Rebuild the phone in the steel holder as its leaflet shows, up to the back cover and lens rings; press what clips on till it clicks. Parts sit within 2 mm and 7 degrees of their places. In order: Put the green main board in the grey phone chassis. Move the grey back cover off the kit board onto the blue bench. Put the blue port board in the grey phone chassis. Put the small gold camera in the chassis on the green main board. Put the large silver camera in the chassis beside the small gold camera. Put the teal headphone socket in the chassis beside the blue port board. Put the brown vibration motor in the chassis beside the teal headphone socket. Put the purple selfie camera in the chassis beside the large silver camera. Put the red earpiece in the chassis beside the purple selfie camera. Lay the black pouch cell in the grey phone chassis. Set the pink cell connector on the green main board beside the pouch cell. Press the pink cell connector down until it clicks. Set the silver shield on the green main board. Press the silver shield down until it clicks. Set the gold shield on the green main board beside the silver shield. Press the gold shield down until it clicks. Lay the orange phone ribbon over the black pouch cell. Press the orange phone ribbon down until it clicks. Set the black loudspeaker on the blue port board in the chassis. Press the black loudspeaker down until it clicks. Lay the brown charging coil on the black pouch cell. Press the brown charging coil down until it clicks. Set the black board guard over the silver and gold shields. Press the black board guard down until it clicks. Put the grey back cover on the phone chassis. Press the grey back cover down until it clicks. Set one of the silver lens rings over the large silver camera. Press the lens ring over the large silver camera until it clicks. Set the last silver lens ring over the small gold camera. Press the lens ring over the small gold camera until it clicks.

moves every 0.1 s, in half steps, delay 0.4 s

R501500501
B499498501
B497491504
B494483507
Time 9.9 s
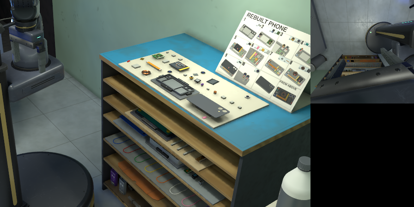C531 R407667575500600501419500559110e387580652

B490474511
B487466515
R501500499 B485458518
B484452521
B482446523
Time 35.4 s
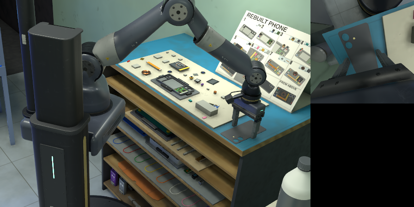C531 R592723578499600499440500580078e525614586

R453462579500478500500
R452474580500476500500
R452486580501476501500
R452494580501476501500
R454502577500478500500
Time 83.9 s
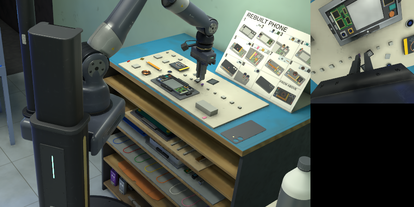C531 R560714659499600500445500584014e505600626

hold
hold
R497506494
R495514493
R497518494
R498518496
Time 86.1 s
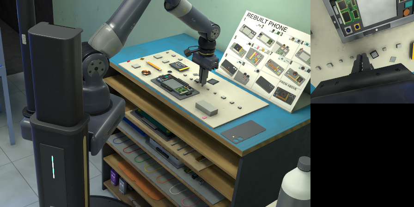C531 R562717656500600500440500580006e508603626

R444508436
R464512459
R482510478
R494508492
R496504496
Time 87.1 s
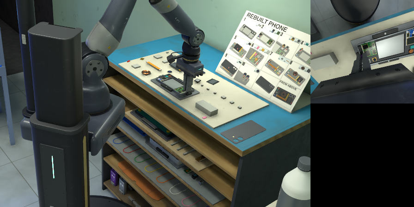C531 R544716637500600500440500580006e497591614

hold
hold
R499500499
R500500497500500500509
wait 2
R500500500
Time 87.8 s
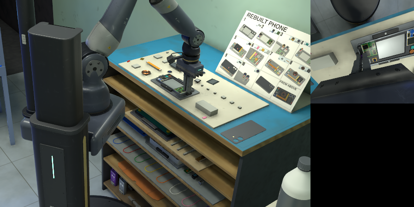C531 R545717637500600500440500580006e497592615

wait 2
R499492501
R495486506500498500500
R479478524500496500500
R461474543500492500500
R446480559500490500500
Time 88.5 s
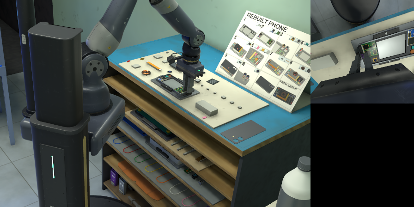C531 R545717636499600500440500580015e497592615

R437490570500488500500
R435496576500488500500
R433500577500486500500
R433500577501486501500
R435500576501488501500
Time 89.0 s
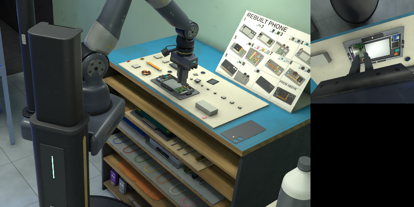C531 R537712645500600500436500577015e491589617

R435500576501488501500
R433500574501486501500
R435498576500486500500
R435500576500488500500
R433502577501488501500
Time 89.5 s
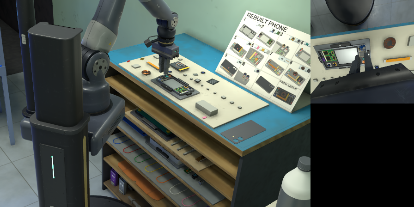C531 R520711666500600499427501568015e482588626

R436506574501488501500
R436510574501488501500
R435514576501486501500
R439514571501486501500
R445514561500490500500
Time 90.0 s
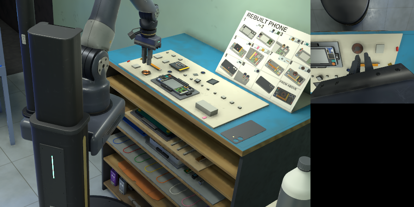C531 R502712687500600499419501559015e475591637

R464510540500494500500
R483506519501496501500
R495502506
R497500503
hold
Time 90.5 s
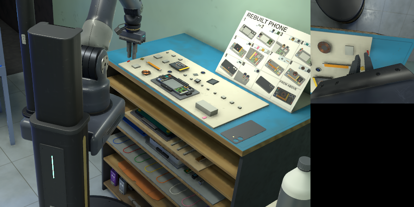C531 R485715707500600499413501549015e468597649

hold
hold
R501498496500506500500
R501500493500512500500
R502508491500520500500
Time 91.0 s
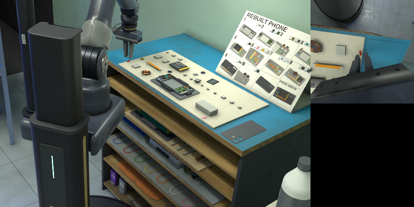C531 R482717710500600499412500547015e468599651

R502514491501522499500
R501516493501516499500
R500512494
R501508499
R501504499
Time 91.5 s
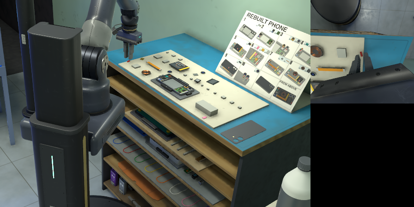C531 R483718709500600499418500557015e468599651

R501502499
R500502497
hold
hold
R500500500500500500492
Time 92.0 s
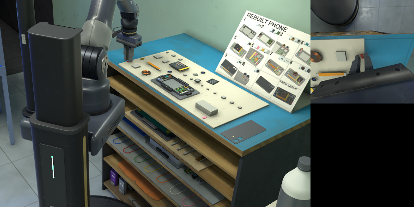C531 R483721708500600500421500561015e468600652

hold
hold
R500498497
hold
hold
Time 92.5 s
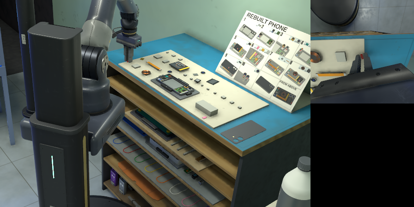C531 R483721708500600500421500561008e468600652

hold
R501492499
R504484496
R515470481500502500500
R529460462500504500500
R545460441500506500500
R557468425500508500500
R562480419500508500500
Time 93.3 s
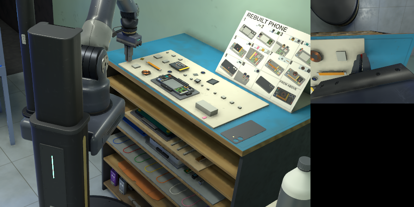C531 R483720708500600500421501561005e468599652

R564492417500508500500
R562498416500508500500
R562500416500510500500
R564500417499510499500
R564500417499508499500
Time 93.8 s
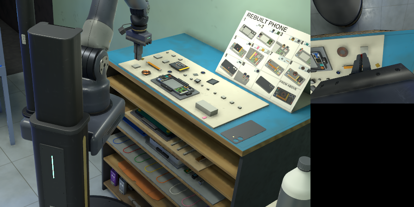C531 R494711694500600500424500565005e472591638

R564498417500508500500
R564498417500508500500
R562502419499508499500
R564506417499508499500
R565510419499508499500
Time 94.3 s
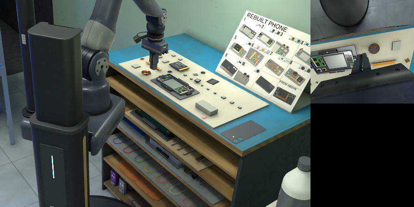C531 R512711670500600500430500571005e479587627

R564514420499508499500
R558516426499506499500
R550516435500506500500
R530512460
R513508482499502499500
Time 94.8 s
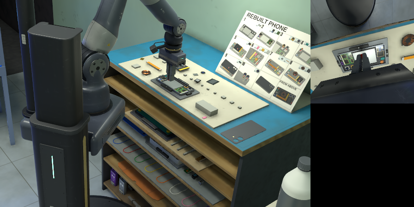C531 R530712647499600500436499577005e487587617

R504502496
R503500497
R501500499
hold
hold
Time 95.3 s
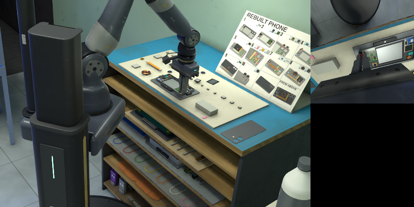C531 R540716634499600500439499579005e494589613

hold
R499502501
R499504501
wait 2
R500500497
R503500497500500500509
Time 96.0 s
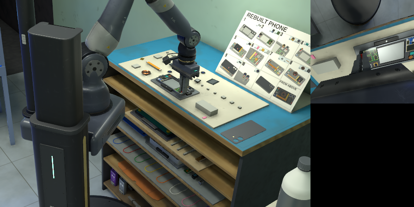C531 R540716633500600500439500579005e495590613

R501500499
hold
hold
hold
hold
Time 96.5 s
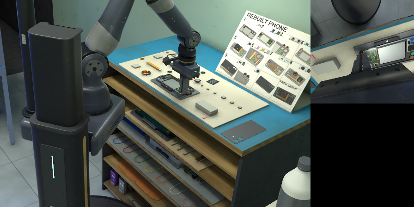C531 R541717633500600500439500579005e495590613

hold
hold
hold
hold
R499492501500500500540
R499484510500500500540
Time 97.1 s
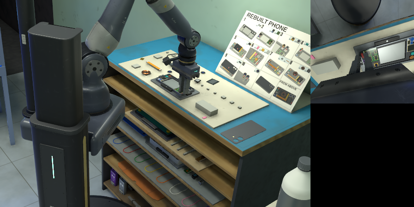C531 R541717633500600500439500579014e495590613

R499478534500500500540
R499474561500500500540
R499480585500500500540
R498492598500500500540
R498498603500500500534
R498500603
R498500603
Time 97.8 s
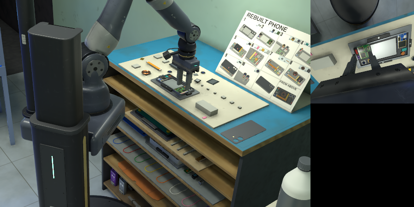C531 R541712641500600500439500579043e493589615

R500500602
R500502602
R500506602
R499510596
R499514585
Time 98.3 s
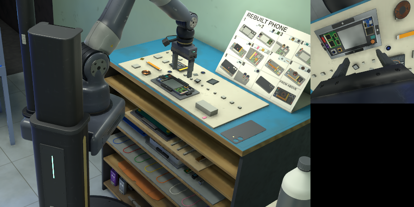C531 R541711668500600499439501579086e494595629

R499510558
R499506528
R500502508
R500500503
hold
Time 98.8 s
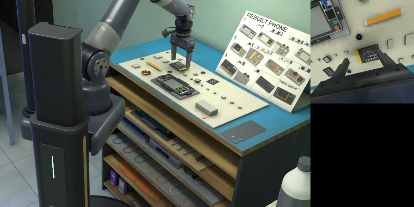C531 R541714695500600499439501579086e496605644

hold
hold
R498506496
R498514493
R498518493501502501500
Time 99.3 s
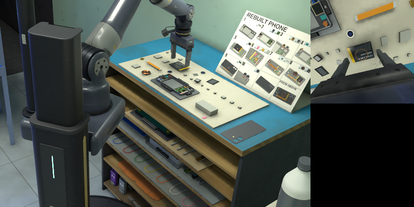C531 R541715699500600499439500579086e496608646

R498516493
R498512496500500500500
R499506499
R499502499
hold
hold
